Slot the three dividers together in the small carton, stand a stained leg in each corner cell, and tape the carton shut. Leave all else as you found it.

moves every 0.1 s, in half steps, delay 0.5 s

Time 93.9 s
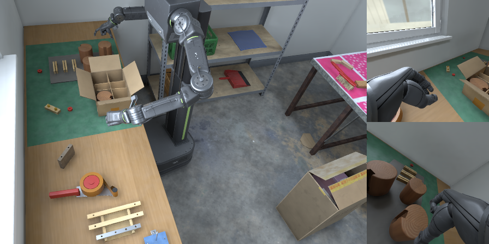C550 R405792663500600500400500506065t507496605i517535553m503612599r491532550l482532545e501738678 L451761467491582557599500515007t517471605i518451605m503451605r489450602l477443592e543702468

R502524501
R502536501499500502500
R500548500
R500554500
R499554502
R501550503
R502540501
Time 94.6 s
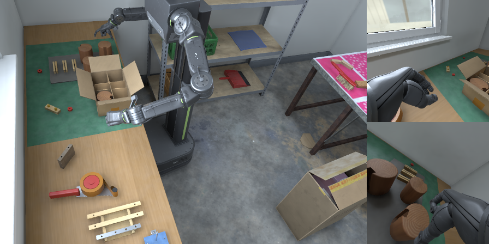C550 R405796663500600500400500506065t507496605i517535553m503612599r491532550l482532545e501738677 L451761467491582557599500515007t517471605i518451605m503451605r489450602l477443592e543702468

R502528501
R502516501
hold
hold
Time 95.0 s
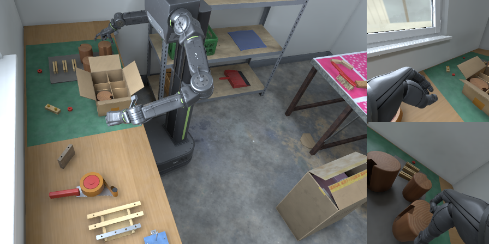C550 R405803663500600500400500505065t507496605i517535553m503612599r491532550l482532545e500741674 L451761467491582557599500515007t517471605i518451605m503451605r489450602l477443592e543702468

hold
hold
Rt501505500m500487506
Rm500484507
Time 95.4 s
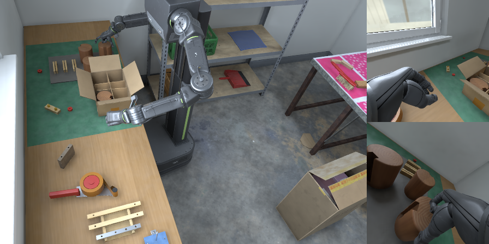C550 R405807663500600500400500506065t507496605i517535553m503612599r491532550l482532545e499742673 L451761467491582557599500515007t517471605i518451605m503451605r489450602l477443592e543702468

Rm500484506
Rm500484504
Rt501502499m500483503
Rt502504499m499483503
Rt503508499m499483502
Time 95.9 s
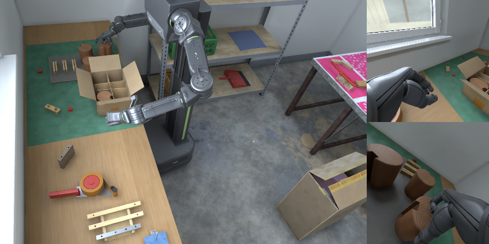C550 R405807663500600500400500506055t508500605i517535553m503599604r491532550l482532545e499742673 L451761467491582557599500515007t517471605i518451605m503451605r489450602l477443592e543702468

R502500501m500483502
Rt501510500
Rt499511501
hold
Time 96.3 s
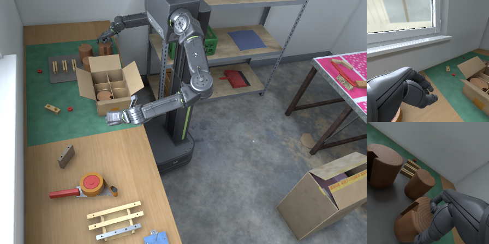C550 R405807663500600500400500506054t509498604i517535553m503593606r491532550l482532545e499742673 L451761467491582557599500515007t517471605i518451605m503451605r489450602l477443592e543702468

hold
R501490503
R501478503
R499454502
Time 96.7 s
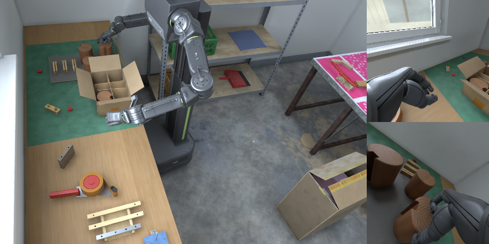C550 R405807663500600500400500506053t513498604i517535553m502592606r491532550l482532545e500742673 L451761467491582557599500515007t517471605i518451605m503451605r489450602l477443592e543702468

R502428501
R502396501
R502374501
R502360501
R500354500500498500500
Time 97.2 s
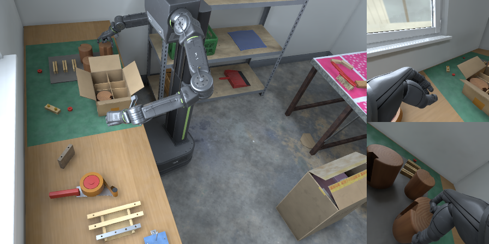C550 R405805663500600500400500506054t513497604i517535553m502592606r491532550l482532545e500741674 L451761467491582557599500515007t517471605i518451605m503451605r489450602l477443592e543702468

R499352497
R498356492500494500500
R488370468500486500500
R478392441500474500500e423466559
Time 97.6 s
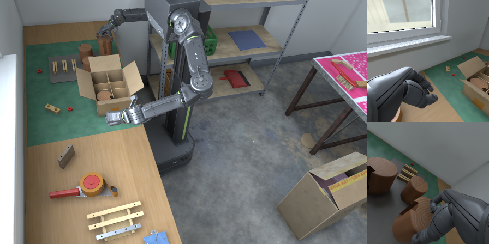C550 R405787663500600500400500506054t513497604i517535553m502592606r491532550l482532545e501737679 L451761467491582557599500515007t517471605i518451605m503451605r489450602l477443592e543702468

R464426415500464500500e399462562
R456458397500458500500e382462555
R452482390500454500500e370454549
R453494388500452500500e366456536
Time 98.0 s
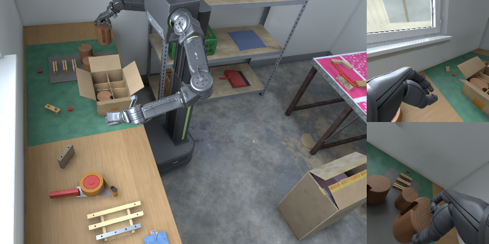C550 R405767662500600500400500504054t513497604i517535553m502592606r491532550l482532545e498732686 L451761467491582557599500515007t517471605i518451605m503451605r489450602l477443592e543702468

R460498388500452500500e369462521
R470498388499452502500e377470506
R481498390499452502500
R493496391497450501500
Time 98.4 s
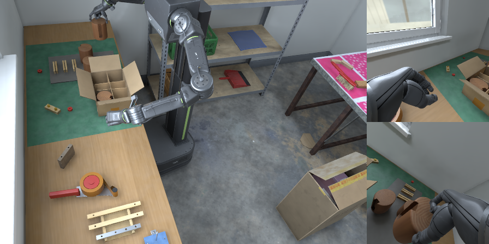C550 R399756649500600500401500485054t513497604i517535553m502592606r491532550l482532545e481726695 L451761467491582557599500515007t517471605i518451605m503451605r489450602l477443592e543702468

R505496394498450499500
R516496395497450501500
R531496398499452502500
R543496399499452502500
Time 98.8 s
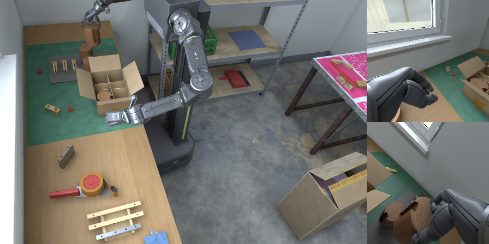C550 R392756629500600501410500457054t513497604i517535553m502592606r491532550l482532545e461721697 L450761467491582557599500515007t517471605i518451605m503451605r489450602l477443592e544702468

R555496399497452501500
R562498399498450499500
R566502400498450499500
R566510400498452499500
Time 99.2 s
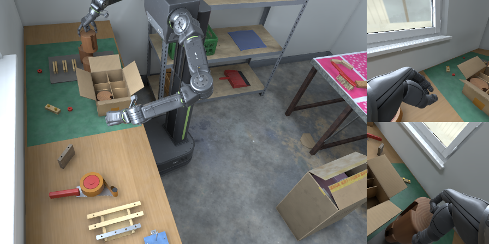C550 R394756612500600501424501435054t513497604i517535553m502592606r491532550l482532545e447718694 L450761467491582557599500515007t517471605i518451605m503451605r489450602l477443592e544702468

R559532410497458501500
R549552422497466501500
R534570441497478501500
R521574459497486501500
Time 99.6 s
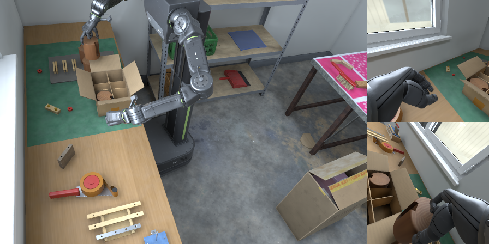C550 R402757597500600501443501418054t513497604i517535553m502592606r491532550l482532545e440724686 L451761467491582557599500515007t517471605i518451605m503451605r489450602l477443592e544702468

R513564477
R508548488
R503526495
hold
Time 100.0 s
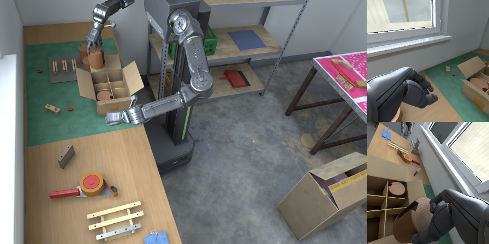C550 R410762585501600501460501409054t513497604i517535553m502592606r491532550l482532545e438732676 L451761467491582557599500515007t517471605i518451605m503451605r489450602l477443592e544702468

hold
R502498501
hold
hold
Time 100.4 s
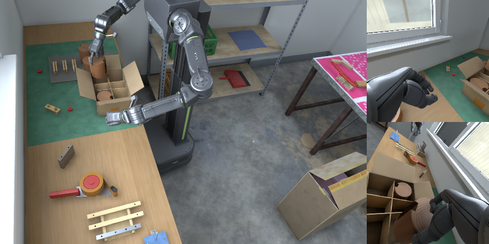C550 R412773581501600500463500407054t513497604i517535553m502592606r491532550l482532545e441736674 L451761467491582557599500515007t517471605i518451605m503451605r489450602l477443592e544702468

R503498502
R506502502497500501500
R507506500496500502500
R506508502
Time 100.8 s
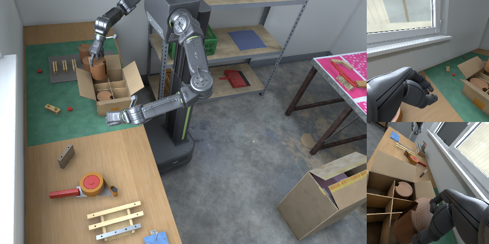C550 R411774580500600500463500407054t513497604i517535553m502592606r491532550l482532545e441736674 L451761467491582557599500515007t517471605i518451605m503451605r489450602l477443592e544702468

R504510501
R503512502
R499512504
R497510505
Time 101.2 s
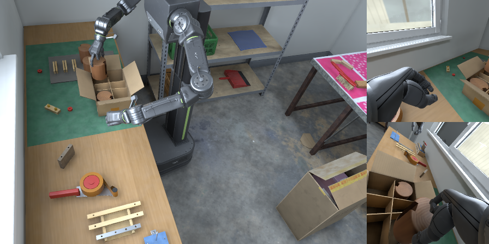C550 R412774580500600499463499407054t513497604i517535553m502592606r491532550l482532545e441736674 L451761467491582557599500515007t517471605i518451605m503451605r489450602l477443592e544702468

R494510505
R495510504
R498510503
R501510503
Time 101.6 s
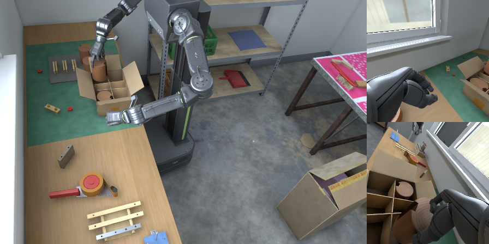C550 R412776580500600498464498407054t513497604i517535553m502592606r491532550l482532545e442737674 L451761467491582557599500515007t517471605i518451605m503451605r489450602l477443592e544702468

R501510503
R501510503
hold
hold
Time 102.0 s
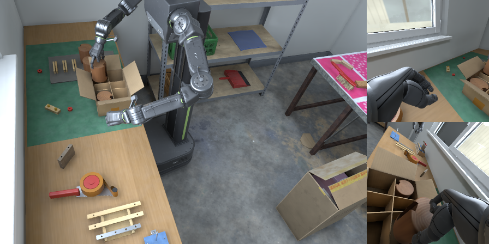C550 R411778580500600498464498407054t513497604i517535553m502592606r491532550l482532545e443737674 L451761467491582557599500515007t517471605i518451605m503451605r489450602l477443592e544702468

R503498502
hold
hold
hold
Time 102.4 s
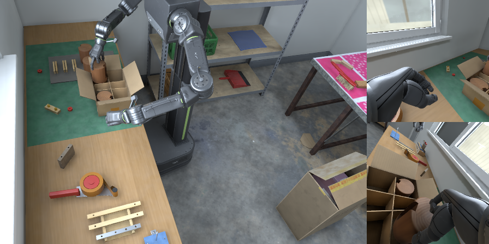C550 R411781581500600498464498407054t513497604i517535553m502592606r491532550l482532545e443737674 L451761467491582557599500515007t517471605i518451605m503451605r489450602l477443592e544702468

hold
hold
R502502501
R502512501
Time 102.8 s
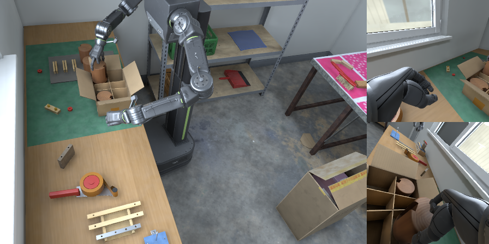C550 R411781581500600498463498407054t513497604i517535553m502592606r491532550l482532545e443737674 L451761467491582557599500515007t517471605i518451605m503451605r489450602l477443592e544702468

R502528501
R503544499
R503564499
R502578501
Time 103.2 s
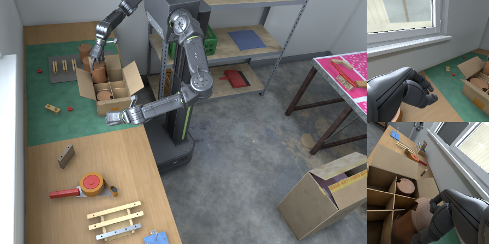C550 R411781581500600498463498407054t513497604i517535553m502592606r491532550l482532545e443737674 L451761467491582557599500515007t517471605i518451605m503451605r489450602l477443592e544702468

R502584501499500502500
R502582501
R503572502
R503558502
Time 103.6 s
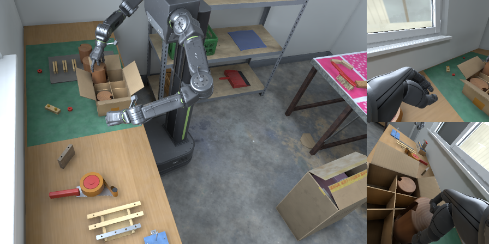C550 R411786580500600498463498407054t513497604i517535553m502592606r491532550l482532545e445739673 L451761467491582557599500515007t517471605i518451605m503451605r489450602l477443592e544702468

R503542502
R502528501
hold
hold
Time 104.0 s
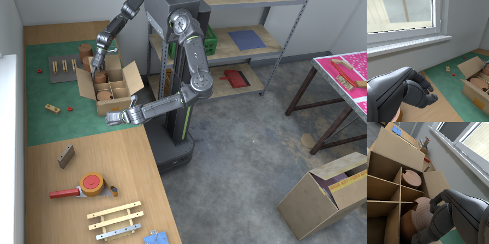C550 R411801580500600498464498407054t513497604i517535553m502592606r491532550l482532545e448742670 L451761467491582557599500515007t517471605i518451605m503451605r489450602l477443592e544702468

hold
hold
Rt497496500m500507499
Rt497493499m500511497
